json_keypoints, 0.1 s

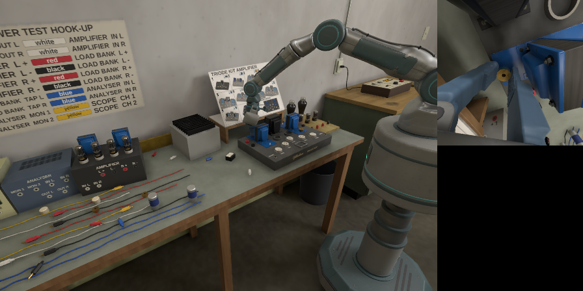R 685 172 55, -4 5 -100, -63 77 6, 24. Base. Camera 82 1067 589, 61 -63 -49, -74 -67 -7
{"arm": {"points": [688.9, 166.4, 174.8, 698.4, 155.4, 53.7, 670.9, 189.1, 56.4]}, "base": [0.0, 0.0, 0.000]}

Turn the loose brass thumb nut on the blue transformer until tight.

{"arm": {"points": [690.1, 166.0, 174.1, 692.7, 158.3, 53.3, 686.2, 189.7, 55.5]}, "base": [-0.1, -0.2, 0.000]}
